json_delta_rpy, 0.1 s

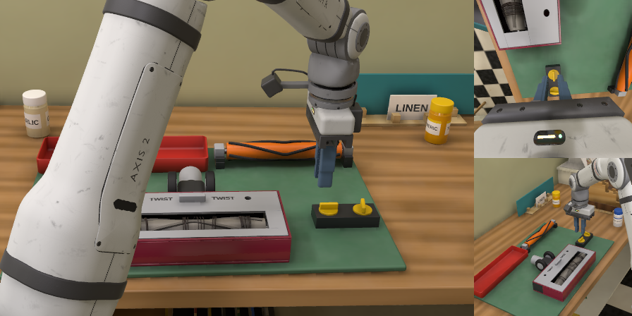R 578 -161 95, 1 0 -100, 93 37 1, 18. Base. Camera -309 -279 587, 85 24 -47, 29 -96 3

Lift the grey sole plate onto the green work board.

{"arm": {"position": {"x": -9.2, "y": 21.3, "z": 3.5}}}
